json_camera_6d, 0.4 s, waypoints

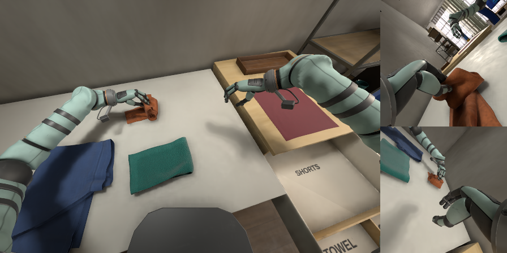R 156 -90 461, -25 45 86, -91 -41 -5, 30, tips 12 18 104, 18 61 105, 3 61 105. L -193 -103 556, 57 24 78, -74 57 36, 3, tips 12 -28 105, 18 -44 106, 3 -43 108. Base. Head 0 42. Camera 1233, 0 -54 -84
{"right": {"position": [0.156, -0.090, 0.461], "rotation": [-0.325, 0.797, -0.509, -0.912, -0.406, -0.054], "gripper": 0.030, "thumb": [0.012, 0.018, 0.104], "index": [0.018, 0.061, 0.105], "middle": [0.003, 0.061, 0.105]}, "left": {"position": [-0.193, -0.103, 0.556], "rotation": [0.360, 0.786, -0.503, -0.736, 0.570, 0.364], "gripper": 0.003, "thumb": [0.012, -0.028, 0.105], "index": [0.018, -0.044, 0.106], "middle": [0.003, -0.043, 0.108]}, "base": [0.000, 0.000, 0.000], "head": [-0.001, 0.732]}

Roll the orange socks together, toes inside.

{"right": {"position": [0.156, -0.090, 0.461], "rotation": [-0.325, 0.800, -0.505, -0.914, -0.402, -0.048], "gripper": 0.030, "thumb": [0.012, 0.018, 0.104], "index": [0.018, 0.061, 0.105], "middle": [0.003, 0.062, 0.105]}, "left": {"position": [-0.205, -0.092, 0.561], "rotation": [0.362, 0.786, -0.502, -0.731, 0.573, 0.370], "gripper": 0.000, "thumb": [0.017, -0.062, 0.089], "index": [0.015, -0.022, 0.095], "middle": [0.004, -0.028, 0.099]}, "base": [0.000, 0.000, 0.000], "head": [-0.001, 0.732]}
